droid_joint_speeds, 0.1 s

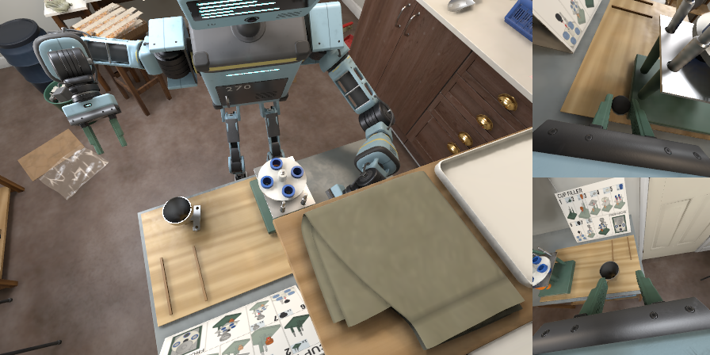R joints 110 108 -52 134 -80 64 18, 397 -412 337, 73 19 -66, 25 -97 0, 50. L joints 80 35 -45 83 -91 73 -49, 607 145 84, 15 -69 -71, -98 -19 -2, 30. Torso joints 397. Base. Camera 849 -69 900, -46 7 -89, 17 99 0

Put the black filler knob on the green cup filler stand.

[0.00, 0.01, -0.01, -0.01, 0.00, -0.01, -0.01, 0.54, 0.01, 0.46, 0.19, 0.74, 0.09, 0.09, 0.62, 0.78, 0.000, 0.000, 0.000, 0.00]
